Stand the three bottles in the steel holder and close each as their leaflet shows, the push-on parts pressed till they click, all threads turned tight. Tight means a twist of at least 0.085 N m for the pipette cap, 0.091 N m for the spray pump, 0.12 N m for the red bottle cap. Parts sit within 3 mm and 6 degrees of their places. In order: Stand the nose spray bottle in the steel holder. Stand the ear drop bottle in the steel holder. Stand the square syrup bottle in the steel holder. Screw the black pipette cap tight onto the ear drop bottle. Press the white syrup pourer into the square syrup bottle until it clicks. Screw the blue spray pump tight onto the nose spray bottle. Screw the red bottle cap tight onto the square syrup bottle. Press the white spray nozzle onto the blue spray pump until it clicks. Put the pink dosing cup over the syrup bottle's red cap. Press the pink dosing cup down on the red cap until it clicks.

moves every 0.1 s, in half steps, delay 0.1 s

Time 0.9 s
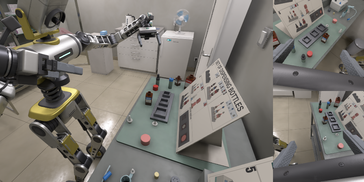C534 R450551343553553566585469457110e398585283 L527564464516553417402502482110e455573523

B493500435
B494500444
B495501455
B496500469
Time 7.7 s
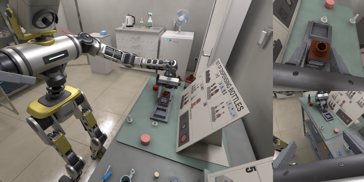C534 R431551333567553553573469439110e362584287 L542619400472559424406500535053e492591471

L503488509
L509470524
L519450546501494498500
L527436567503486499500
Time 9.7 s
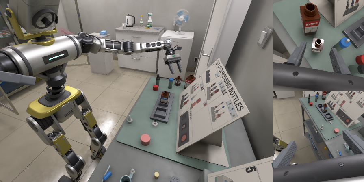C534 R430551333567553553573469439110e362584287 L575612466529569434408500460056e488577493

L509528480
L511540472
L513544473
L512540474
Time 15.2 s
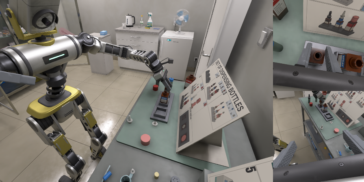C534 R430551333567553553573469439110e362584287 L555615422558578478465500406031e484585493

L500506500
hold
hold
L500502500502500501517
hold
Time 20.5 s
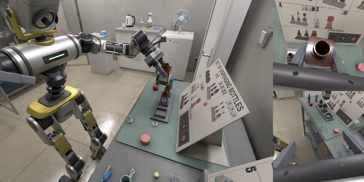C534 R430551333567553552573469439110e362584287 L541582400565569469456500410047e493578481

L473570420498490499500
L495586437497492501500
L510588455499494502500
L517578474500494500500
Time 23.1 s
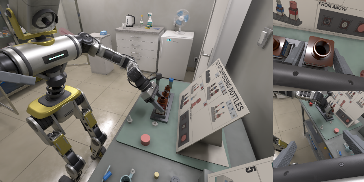C534 R430551333567553552573469439110e362584287 L539616381568569475465500406063e491594464

L497498501
L486480506
L473458512499498502500
L467438532493490510500
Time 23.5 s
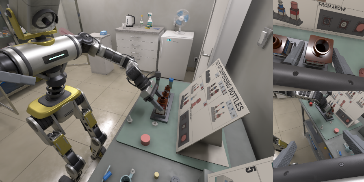C534 R431551333567553553573469439110e362584287 L537613382568569475466500406063e491594465

L467432552485478522484e509474526
L484444583479462533500e508460549
L501462609476450543500e499462565
L512478621472440548500
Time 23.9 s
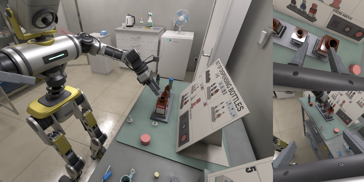C534 R430551333567552553573469439110e362584287 L532601396558578479487484402047e493588471

L515490624476434551500e485472567
L517496625479428552500e485458567
L518500623484424550500e485442567
L516504622490424545500e484444558
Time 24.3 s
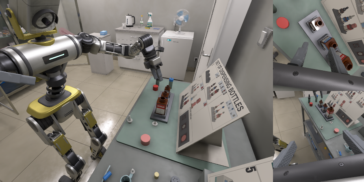C534 R430551333567553553573469439110e362584287 L536599423534593488544473414047e490581486

L516508622495426542500e483454547
L514516616501434536500e482468536
L514520603504444528500
L511526577504460520500
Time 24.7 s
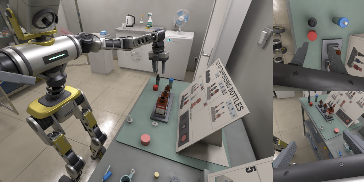C534 R430551333567553553573469439110e362584287 L540601448509600497586491450047e487571497

L507530552504474514500
L502522526504488508500
L500508506502496501500
hold
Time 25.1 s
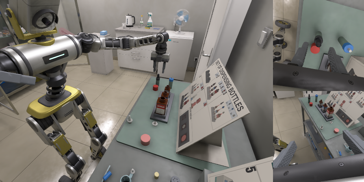C534 R431551333567553553573469439110e362584287 L541606458500600500594500465047e485571499

hold
L502516501
L502532501
L500542500
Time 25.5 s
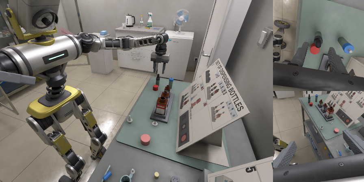C534 R430551333567553553573469439110e362584287 L541608458501600500594499466047e485571499

L500544500
L500540500
L500534500
L500524500
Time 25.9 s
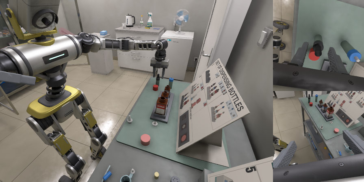C534 R430551333567553553573469439110e362584287 L541617458500600500594500465047e483573500

L501514498500500500460
L500506500500500500460
L500502500500500500466
hold
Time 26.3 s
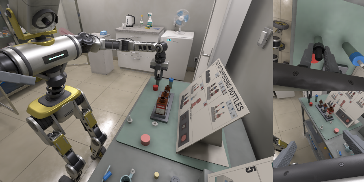C534 R430551333567553552573469439110e362584287 L541620458501600500594499465025e483574500

L500498500
L500478500
L500452500
L501426498500498500500
L501414490500492500500
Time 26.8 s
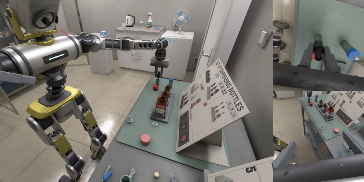C534 R430551333567553553573469439110e362584287 L541613458501600500594499466025e484573500

L511424459499476502500e532478464
L522444425499458502500e548472440
L531462403500446500500e553466426
L533474395500442500500e548462421
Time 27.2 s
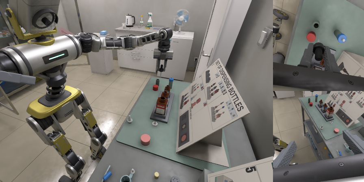C534 R430551333567553552573469439110e362584287 L544598446500600500599500488025e490568492

L531484403500448500500e539466422
L526490418501458498500e527474433
L519504441501470498500e516494450
L511516464498482499500e510506468
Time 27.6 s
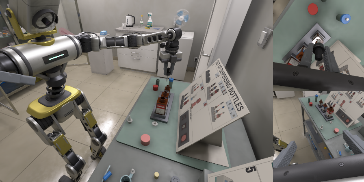C534 R430551333567553552573469439110e362584287 L550595427500600500597500523025e499561475

L505514483498490499500e504504487
hold
hold
hold
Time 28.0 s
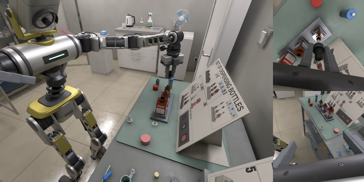C534 R430551333567553552573469439110e362584287 L551597423500600500596500530025e500561471

L500514500
L502526501
L502532501
L500534500
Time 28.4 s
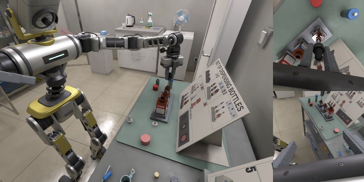C534 R430551333567553553573469439110e362585287 L551600423500600500596500529025e500563471

L500536500
L500534500
L500530500
L500524500
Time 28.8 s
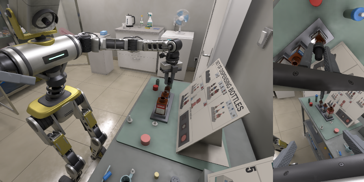C534 R430551333567553553573469439110e362584287 L551608423500600500596500529025e499566472

L500518500
L500512500
L500510500
L500508500
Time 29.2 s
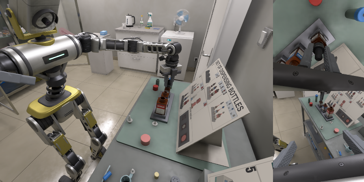C534 R430551333567553552573469439110e362584287 L551612423500600500596500529025e499567472

L500506500
L500506500500508500500
L500506500500550500500
L500506500500594500500
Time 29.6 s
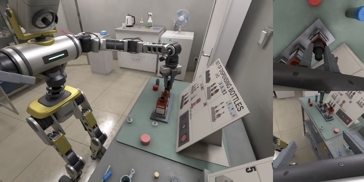C534 R430551333567553552573469439110e362584287 L551612423501600500597500523025e499568472

L500506500502616501500
L500506500502620501500
L500506500500622500500
L499506502500622500500
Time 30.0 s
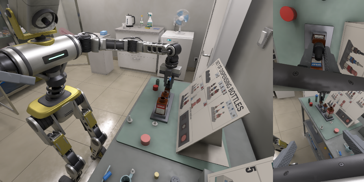C534 R430551333567553553573469439110e362585287 L551612423500600500582500443025e499567473

L499506502500622500500
L502506501500622500500
L502506501500622500500
L502506501501622498500
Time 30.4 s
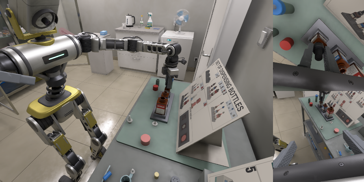C534 R430551333567552553573469439110e362585287 L551613423500600499506499400025e499566473

L502506501501622498500
L502506501500622500500
L502506501502620501500
L502506501500620500500
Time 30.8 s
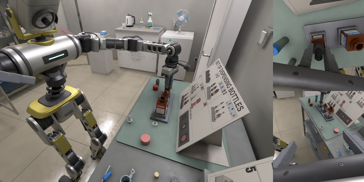C534 R430551333567553553573469439110e362585287 L551613424500600499426500433025e499565473

L502506501500622500500
L502506501501622498500
L502506501501622498500
L502506501500622500500
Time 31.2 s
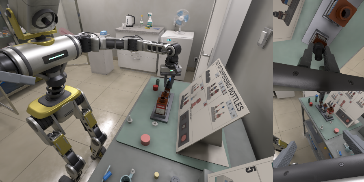C534 R430551333567553553573469439110e362584287 L551613424500600499401500515025e499564474

L502506501502622501500
L501506498502622501500
L501506498500622500500
L500506500500622500500
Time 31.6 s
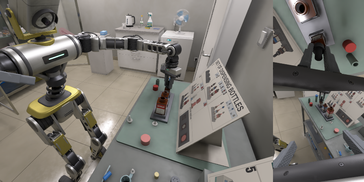C534 R430551333567553552573469439110e362584287 L551613423500600500450500587025e499564473

L500506500500622500500
L500506500500614500500
L500506500500572500500
L500506500500526500514
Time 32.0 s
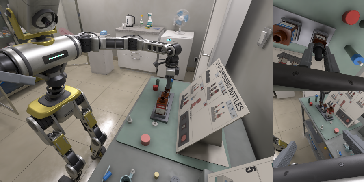C534 R430551333567553552573469439110e362584287 L551613423500600499531500595025e499563473

hold
hold
hold
hold
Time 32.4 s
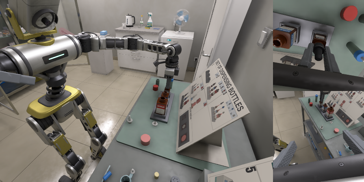C534 R430551333567553553573469439110e362584287 L551613423500600500535500594029e499563473

hold
hold
hold
L502500501500452500500
L502500501500402500500
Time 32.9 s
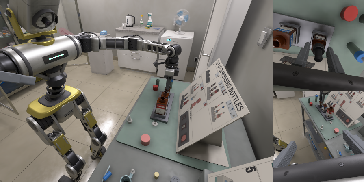C534 R430551333567553553573469439110e362584287 L551614423500600499531500595039e499563474

L500500500500382500500
L498500499500380500500
L498500499500380500500
L500500500500380500500
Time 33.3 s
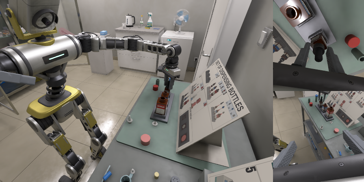C534 R430551333567553552573469439110e362584287 L551614423500600500448500585039e499564473

L500498500500380500500
L499500502500380500500
L499500502500380500500
L500500500500380500500e499494502
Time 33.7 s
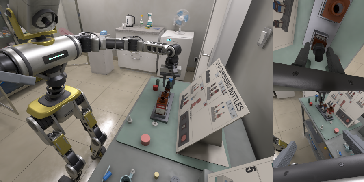C534 R430551333567553552573469439110e362584287 L551614424500600500401500512039e499565473

L499500497500380500500
L498500499500378500500
L498500499498380499500
L500500500500380500500
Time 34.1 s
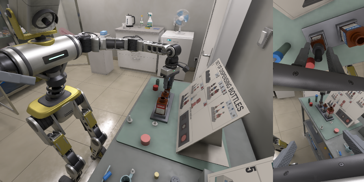C534 R430551333567553553573469439110e362584287 L551614423500600500429500430039e499565473

L500500500500380500500
L501500498500380500500
L500500500500380500500
L500500500500380500500
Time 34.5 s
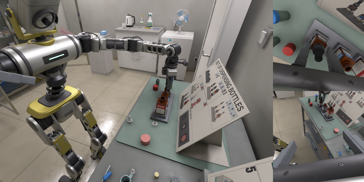C534 R430551333567553553573469439110e362584287 L551614423500600500510500401039e499566473

L501500498500380500500
L501500498500380500500
L500502500500380500500
L500500500500388500461
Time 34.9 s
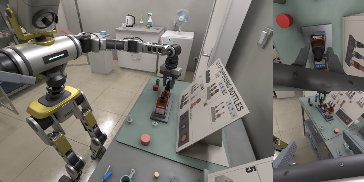C534 R430551333567553552573469439110e362584287 L551614423500600500584500446039e499567473

L500500500500430500500
L500500500500474500500
hold
L502500501500508500500
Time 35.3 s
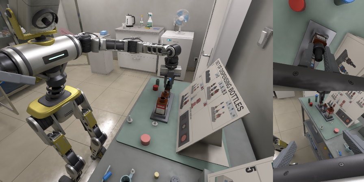C534 R430551333567553552573469439110e362584287 L551614423500600500599500486024e499568473

L502500501500550500500
L500502500500594500500
L500502500500616500500
L500502500500620500500
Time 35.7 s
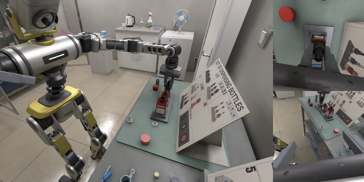C534 R430551333567553552573469439110e362584287 L551614423500600500582500442024e499567473

L500502500500620500500
L500502500500620500500
L500502500500620500500
L502502501500620500500
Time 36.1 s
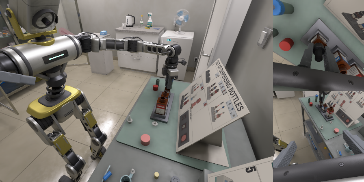C534 R430551333567553553573469439110e362584287 L551614423500600500506500400024e499566473

L502502501500620500500
L502502501500620500500
L502502501498620499500
L502502501498620499500
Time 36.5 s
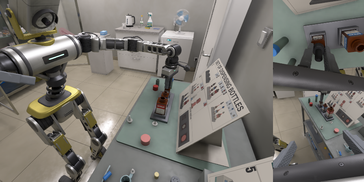C534 R430551333567553553573469439110e362584287 L551614424500600500426500433024e499565473

L502502501501622498500
L503500499501622498500
L503500499500620500500
L503502499500620500500
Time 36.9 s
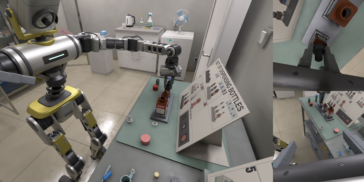C534 R430551333567553553573469439110e362584287 L551614424500600500401500516024e499565473

L501500498498620499500
L501500498498620499500
L503500499500620500500
L503500499501620498500
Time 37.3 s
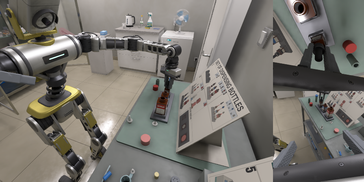C534 R430551333567553553573469439110e362584287 L551614424500600500451500587024e499564473

L501500498498622499500
L501502498500614500500
L500502500500572500500
L500502500500528500500
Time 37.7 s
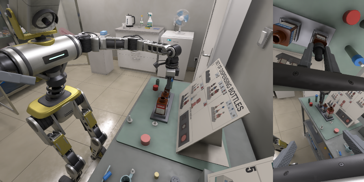C534 R430551333567553552573469439110e362584287 L551614423500600500530500595025e499564473

hold
hold
R527512502 L500500500500502500514
R555526507
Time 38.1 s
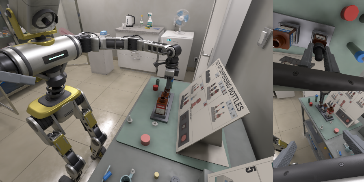C534 R431551333567552552572469439110e362584287 L551614423500600500535500594029e499564473

R576540511
R589548516500500500460 L500496500
R599556519500500500460e552514500 L500476500
R604560522501502498460e571528508 L500452500500496500500
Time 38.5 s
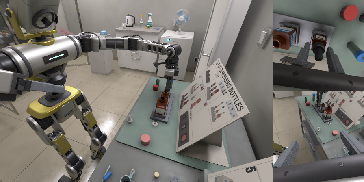C534 R448560336566553553573469439084e366584286 L551613423500600500536500593038e499563473

R603562526502506501466e575536515 L501440503500476500500
R600564527505512504500 L502442507500452500500
R602566530509518505500 L504456514500430500500
R602570530510522507500 L509472519499416502511
